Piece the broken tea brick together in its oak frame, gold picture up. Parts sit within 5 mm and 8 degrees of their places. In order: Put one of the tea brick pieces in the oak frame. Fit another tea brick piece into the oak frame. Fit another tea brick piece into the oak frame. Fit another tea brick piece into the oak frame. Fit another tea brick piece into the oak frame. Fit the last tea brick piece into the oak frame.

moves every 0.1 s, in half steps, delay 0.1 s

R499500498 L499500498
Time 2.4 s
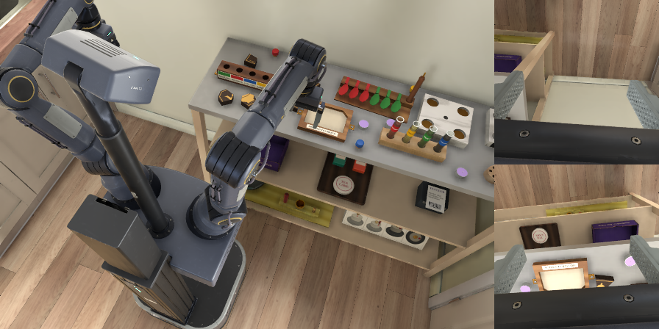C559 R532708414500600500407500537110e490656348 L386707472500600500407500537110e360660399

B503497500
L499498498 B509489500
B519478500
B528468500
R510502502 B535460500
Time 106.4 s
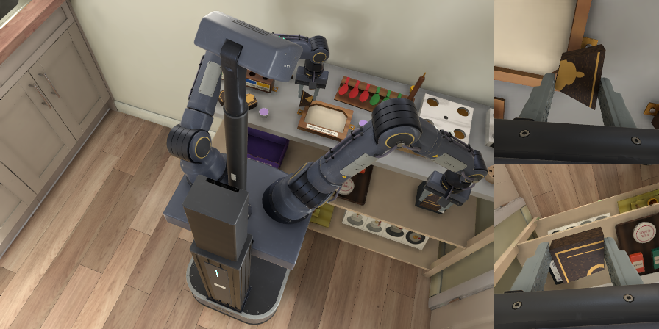C559 R645765374500600499416501554055e580662375 L558768487500600500405500532045e480701484

L541498483499596498500
L541498483499594498500e542528494
L542498485502592499500e543530492
L544500484502596499500e545528488
L541498483502594499500e544522484
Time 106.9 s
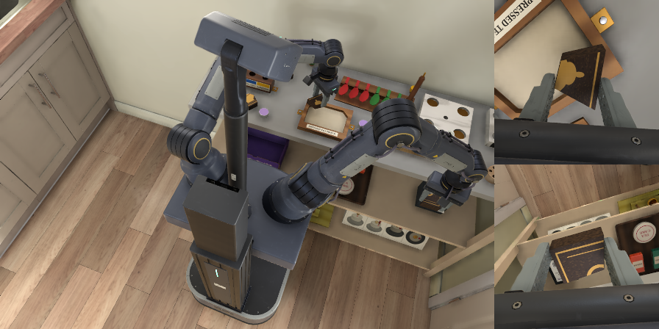C559 R645764374500600499416501554055e580662375 L569768483500600500461500592045e491707483

L538500483500586500500
L536502486500574500500
L530504489500552500500
L524508490500530500500
L512506494502512499500
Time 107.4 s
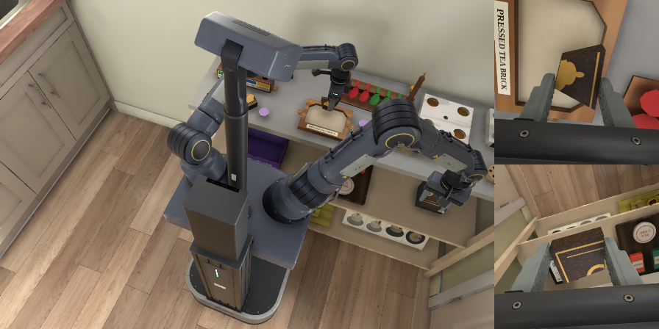C559 R645764374500600499416501554055e580662375 L579768479500600500530500595045e501712478

hold
hold
hold
L497504499
L497512499
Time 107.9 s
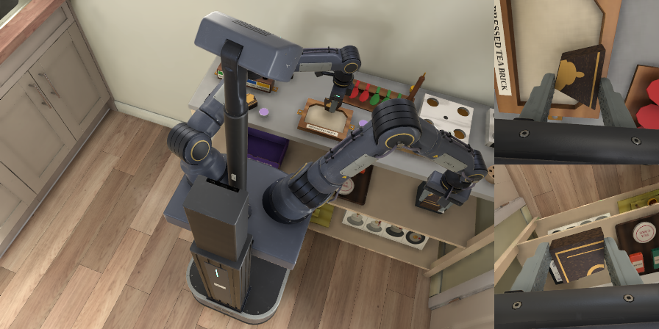C559 R645764374500600499416501554055e580662375 L581770479500600501535500594045e503713477

L497518499
L497520499499500498500
L497522499
L497520499
L497518499
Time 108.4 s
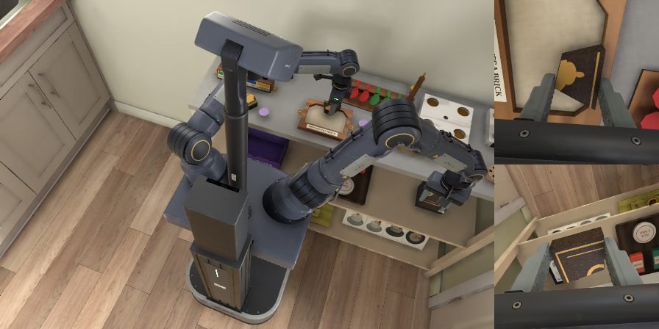C559 R645764374500600499416501554055e580662375 L581774479500600500535500594045e503715478

L498514501
L499508503
L499502503
hold
hold
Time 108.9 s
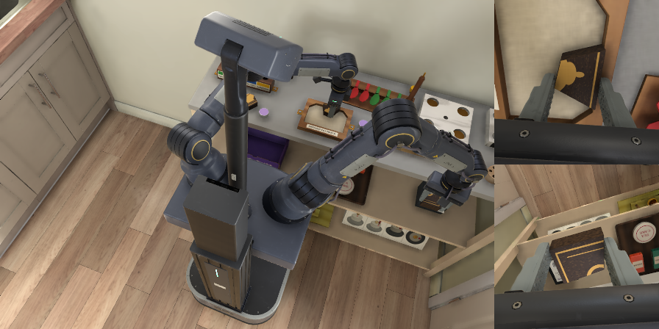C559 R645764374500600499416501554055e580662375 L582778479500600500535500594045e503716478

L497498499500500500510
L497498499500500500506
hold
hold
L497496499
L497486499e502502499
